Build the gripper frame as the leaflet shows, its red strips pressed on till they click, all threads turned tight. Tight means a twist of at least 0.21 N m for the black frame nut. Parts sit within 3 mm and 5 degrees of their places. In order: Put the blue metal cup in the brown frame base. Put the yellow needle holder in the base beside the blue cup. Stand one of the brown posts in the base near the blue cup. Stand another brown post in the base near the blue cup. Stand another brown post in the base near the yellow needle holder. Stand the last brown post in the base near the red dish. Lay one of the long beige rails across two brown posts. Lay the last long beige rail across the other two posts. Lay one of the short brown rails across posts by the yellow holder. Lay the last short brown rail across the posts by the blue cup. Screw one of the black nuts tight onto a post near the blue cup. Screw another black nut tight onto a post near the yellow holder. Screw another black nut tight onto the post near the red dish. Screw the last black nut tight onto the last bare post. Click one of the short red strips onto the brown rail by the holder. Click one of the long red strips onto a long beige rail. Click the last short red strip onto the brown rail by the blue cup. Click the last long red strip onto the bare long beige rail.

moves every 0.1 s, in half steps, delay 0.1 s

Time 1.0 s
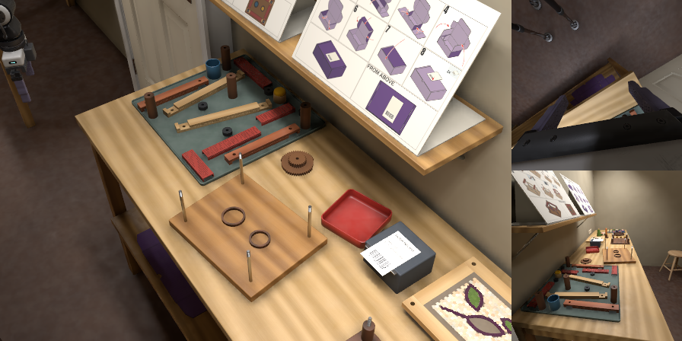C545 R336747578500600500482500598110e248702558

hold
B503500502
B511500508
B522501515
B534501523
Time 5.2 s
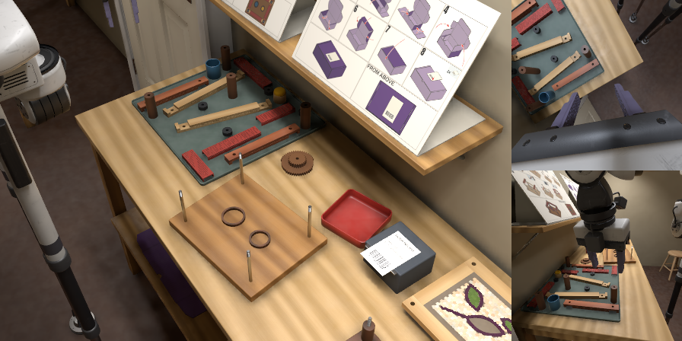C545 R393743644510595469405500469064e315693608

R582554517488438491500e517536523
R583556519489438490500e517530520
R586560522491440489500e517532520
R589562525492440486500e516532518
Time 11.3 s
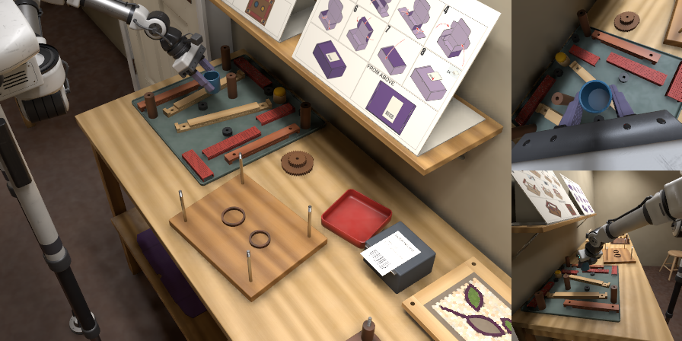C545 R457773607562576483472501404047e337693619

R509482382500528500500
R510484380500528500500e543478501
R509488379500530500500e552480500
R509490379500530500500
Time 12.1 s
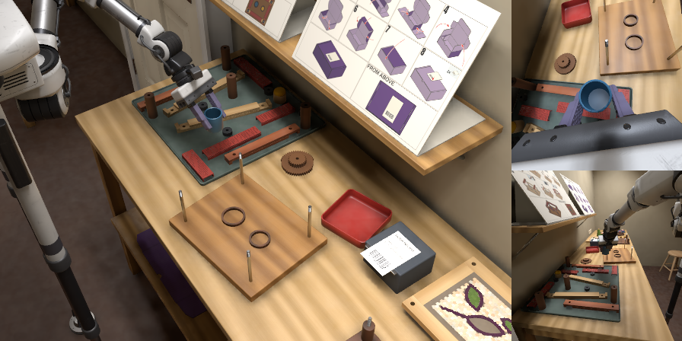C545 R461768557549577459435501424047e358686619

R516508382500536500500e606510495
R517514383500538500500e612522491
R520520389500540500500e616540489
R521524393500540500500e616548482
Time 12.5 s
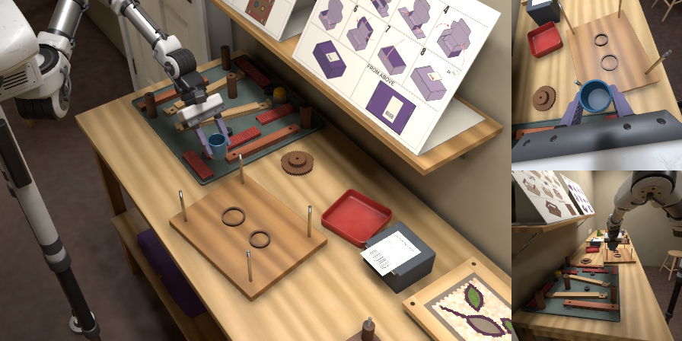C545 R464770531536577448417501444047e381689618

R521530402500540500500
R523538412500538500500
R524550426500532500500
R522558441500524500500
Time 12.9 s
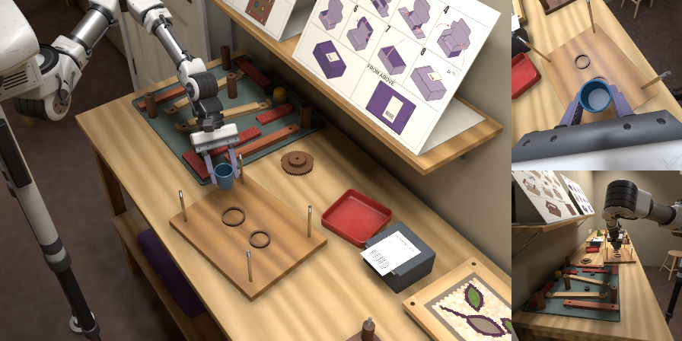C545 R468776510519577440404501471047e404701614

R514556465499512498500
R506546487499504498500
R502526499e508506495
Re504496495
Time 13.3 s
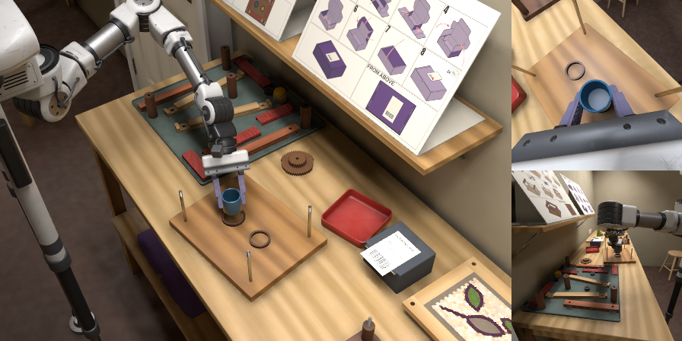C545 R471787502512577437402501482047e415712609

R500500500
hold
hold
R499508498498500501500
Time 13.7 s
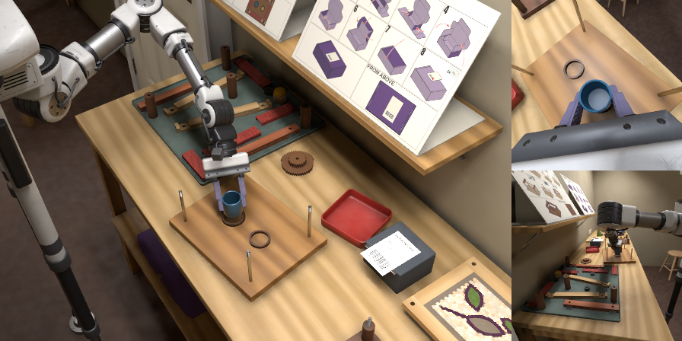C545 R471789502513577438402501481047e415712608

R500516496
R500520496
R499518498
R500516500
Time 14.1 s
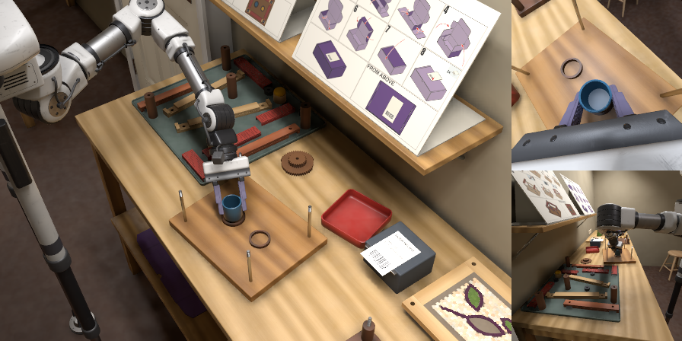C545 R471792501512577437402500482047e416714608

R501514502
R500510500
hold
hold
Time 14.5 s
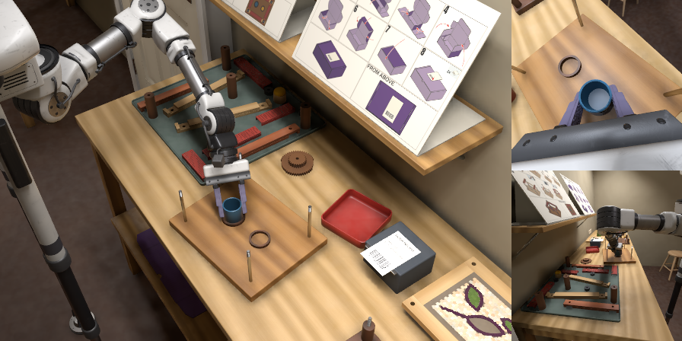C545 R471794501512577437402501481047e417716608

R500502500500500500510
R500502500500500500509
hold
hold
hold
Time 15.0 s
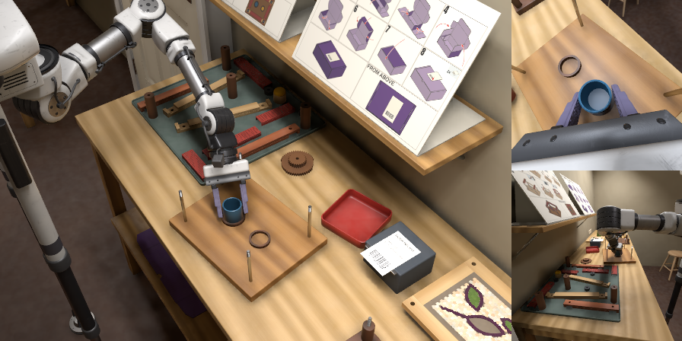C545 R471794501512576437402501481057e417716608

hold
R500488500
R500464500
R498452501500502500500
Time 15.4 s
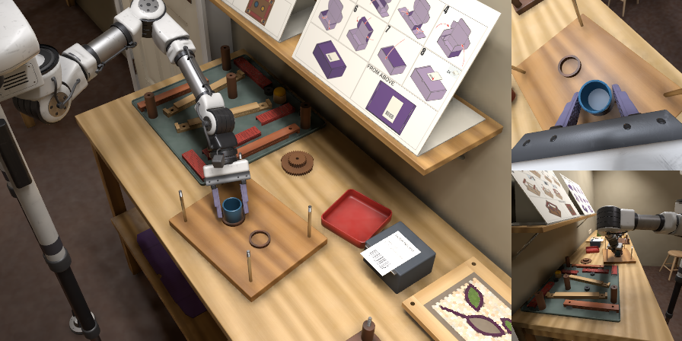C545 R471794501512576437402501481056e417715608

R498456501500504500500
R496466500498518501500
R492476503498540501500e506548501
R489482505497558499500e516560495
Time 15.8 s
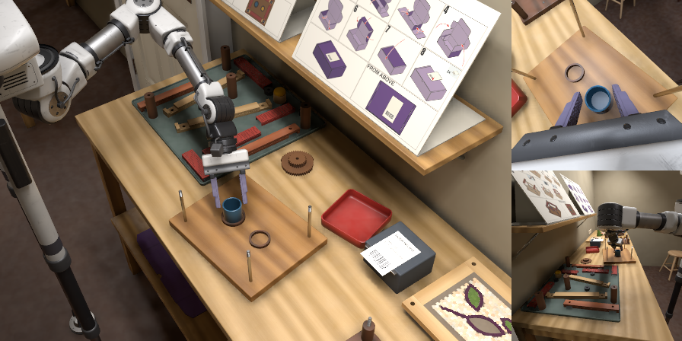C545 R471785501509577436401501487056e415714610

R487482506496566500500
R486482511496566500500
R486484516498566501500
R487482520498564501500
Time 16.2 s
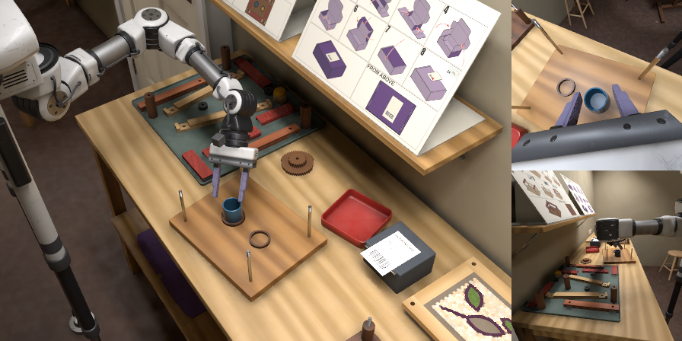C545 R468781503480575437405501530056e419726607

R487482525498564501500e545502458
R489484531498564501500e544498456
R491484534499566503500e542492455
R493486538499566503500e540490454
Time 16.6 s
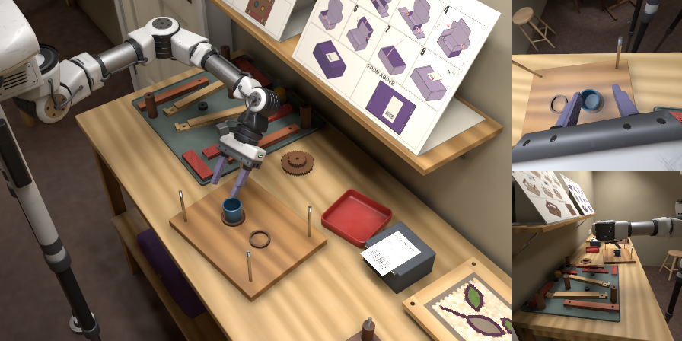C545 R466777508453574451429501570056e427728599

R493490542499564503500e536490456
R496488547499564503500e531486459
R497492552499566503500e528462459
R501492554501566502500e526432455
